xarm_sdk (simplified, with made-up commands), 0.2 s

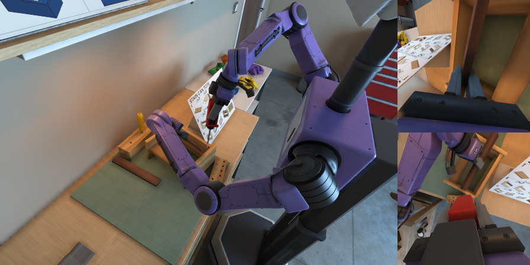R 413 47 389, 23 12 -97, 45 -89 0, 46. L 554 29 173, -12 -61 -79, 20 76 -62, 16. Base. Camera 218 633 874, 27 -66 -70, -89 -45 9
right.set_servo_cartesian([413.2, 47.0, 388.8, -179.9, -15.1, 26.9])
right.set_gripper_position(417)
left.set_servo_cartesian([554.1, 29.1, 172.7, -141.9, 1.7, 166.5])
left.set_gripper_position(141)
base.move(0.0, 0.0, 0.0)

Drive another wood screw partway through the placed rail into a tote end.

right.set_servo_cartesian([412.9, 47.0, 389.8, -179.8, -15.1, 26.9])
right.set_gripper_position(327)
left.set_servo_cartesian([556.0, 29.3, 171.9, -130.5, 2.0, 166.4])
left.set_gripper_position(3)
base.move(-0.1, 0.0, 0.0)
